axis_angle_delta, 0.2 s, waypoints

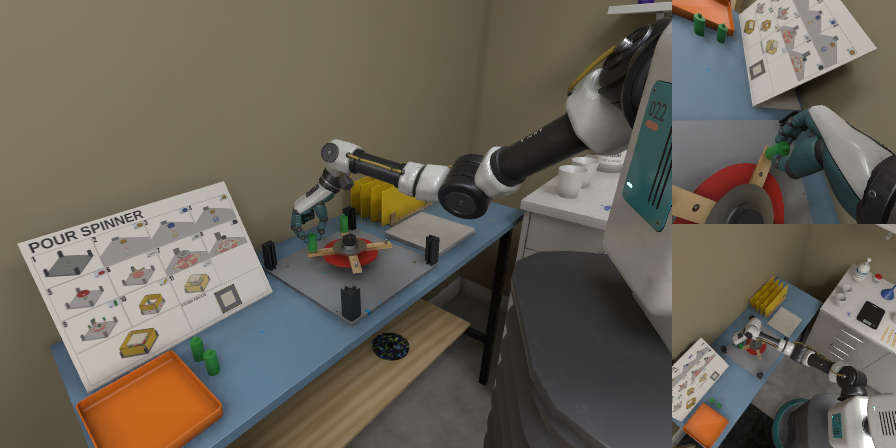R 559 -472 111, 0 0 -100, 92 39 0, 16, tips 15 30 124, 24 60 125, 6 62 126, -10 43 56, -22 41 51. Base. Camera 229 357 573, 27 -86 -44, -96 -28 -5

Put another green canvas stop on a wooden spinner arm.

position: 0.0 0.0 -0.7; gripper: 0.1; thumb: 0.1 1.6 -0.4; index: -0.1 -0.6 -0.2; middle: -0.1 -0.9 -0.4; ring: 0.0 0.0 0.0; little: 0.0 0.0 0.0
base: 0.0 0.0 0.0
